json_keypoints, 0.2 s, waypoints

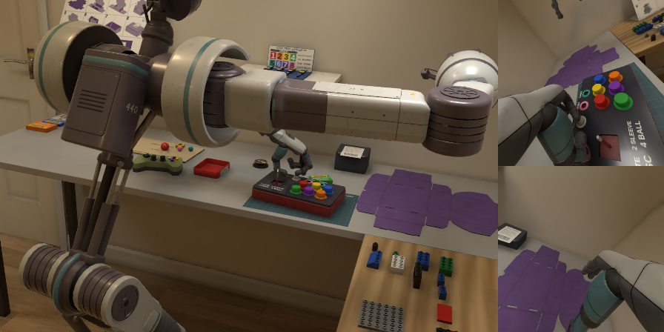R 712 -634 284, 0 0 -100, 99 -16 0, 119, tips 21 -14 152, 30 130 154, 6 130 155. L 662 -148 53, 1 -1 -100, -51 86 -1, 12, tips 24 -34 133, 27 -79 131, 8 -54 93. Base. Camera -881 -785 729, 83 43 -36, 48 -88 5
{"right": {"points": [712.0, -635.0, 403.5, 643.4, -623.1, 283.6, 780.6, -645.7, 283.5], "thumb": [21.3, -13.6, 151.9], "index": [29.9, 129.6, 153.6], "middle": [5.8, 130.3, 154.5]}, "left": {"points": [660.5, -147.5, 173.1, 654.0, -134.5, 52.9, 670.2, -161.9, 53.3], "thumb": [23.7, -34.3, 132.7], "index": [26.6, -79.0, 131.4], "middle": [8.3, -54.1, 92.6]}, "base": [0.0, 0.0, 0.000]}

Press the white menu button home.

{"right": {"points": [713.7, -635.3, 401.9, 645.0, -623.4, 282.1, 782.1, -645.9, 281.8], "thumb": [21.2, -13.5, 151.9]}, "left": {"points": [660.5, -145.2, 155.9, 652.7, -131.7, 35.8, 669.1, -160.0, 36.0], "thumb": [23.8, -34.3, 132.6], "index": [25.6, -82.7, 136.6], "middle": [8.0, -54.4, 92.1]}, "base": [-0.1, 0.2, 0.000]}
